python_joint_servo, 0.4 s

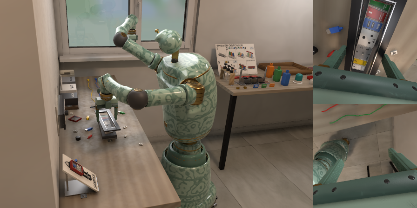R joints 134 10 64 101 11 129 13, 254 -570 296, 0 0 -100, 0 -100 0, 110. L joints 110 19 -93 95 127 -106 24, 520 42 73, 1 0 -100, -100 -8 -1, 86. Torso joints 193. Base. Camera 714 1463 789, -29 -87 -40, -95 29 5
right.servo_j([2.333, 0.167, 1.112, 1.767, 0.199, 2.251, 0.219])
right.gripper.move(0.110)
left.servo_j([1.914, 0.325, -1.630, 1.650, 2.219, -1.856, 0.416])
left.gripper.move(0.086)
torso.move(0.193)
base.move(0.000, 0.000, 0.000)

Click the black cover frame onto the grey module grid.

right.servo_j([2.333, 0.168, 1.112, 1.766, 0.198, 2.251, 0.219])
left.servo_j([1.855, 0.272, -1.623, 1.606, 2.157, -1.837, 0.338])
left.gripper.move(0.078)
